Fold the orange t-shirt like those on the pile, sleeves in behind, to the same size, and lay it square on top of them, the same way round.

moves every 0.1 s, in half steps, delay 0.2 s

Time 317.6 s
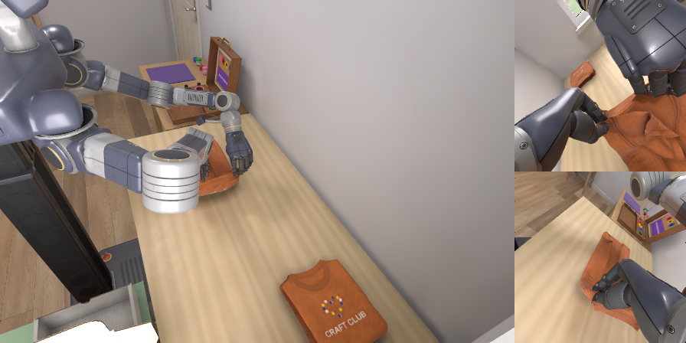C542 R452670431505599488466513593000t514538626i522551626m504554626r487548622l472549610e468586343 L486670443504599488466513593001t515467624i521451625m504451626r487453622l472451609e411640509

R467452578489500496500e534486596 L465452578487500496500
R465462580487500496500e529476611 L464462582488500498500
R463472580487498496500e518472621 L464472582490498498500
R463490580487498496500e510482622 L464490582487498496500
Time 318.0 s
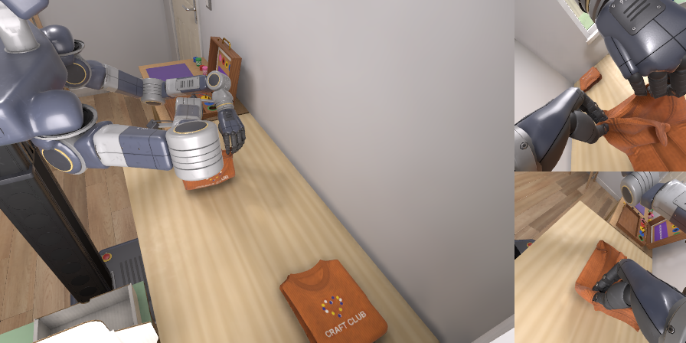C542 R446660447508597479466522591000t514538626i522551626m504554626r487548622l472549610e475582364 L479660460508597479465522591001t515467624i521451625m504451626r487453622l472451609e400642519

R463510580487498494500e502500625 L463510580485498494500
R465530578487498494500e492512626 L465530580485498494500
R467542576487498494500e484522622 L467542578487500496500
R468548571487498494500e476530613 L468548573487500496500
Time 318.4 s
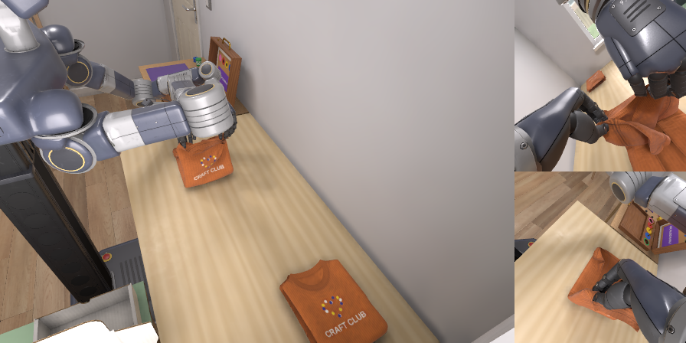C542 R438662465512594469465533588000t514538626i522551626m504554626r487548622l472549610e475581392 L471662478513594469465534587001t515467624i521451625m504451626r487453622l472451609e387649523

R469550567487498494500e471538603 L469552567487498496500
R473550561489500496500e467538590 L471552561487498496500
R473548552491500495500e463534578 L474548554489500496500
R476548546491498495500 L479550548491500495500
